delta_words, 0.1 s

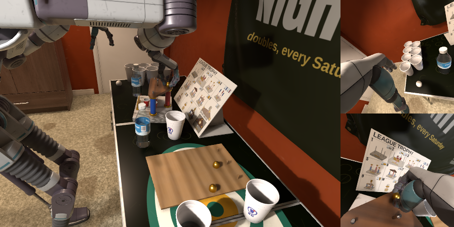R 10 447 1058, 1 100 0, 98 -1 -18, 15, tips 19 39 153, 35 74 155, 9 75 154. L -417 339 1364, 1 100 3, -69 3 -72, 119, tips 21 14 152, 30 -130 154, 6 -130 154. Base. Camera 624, 2 52 86, 100 -5 0

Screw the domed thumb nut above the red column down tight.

R away 1 cw 4 close 15t507531488i496485494m499488494 L down 1 tipaway 0 B500500500
